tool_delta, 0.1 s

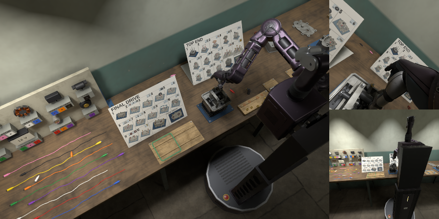R 237 1176 800, -3 100 -1, -46 -1 89, 59, tips 12 -9 104, 15 88 104, 4 38 68, -8 34 56, -18 33 50. Base. Camera 1407, -5 88 48, 100 5 0

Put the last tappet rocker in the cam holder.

R500500500500500500502t500499500i497501500m501499494l500500500 B500500500
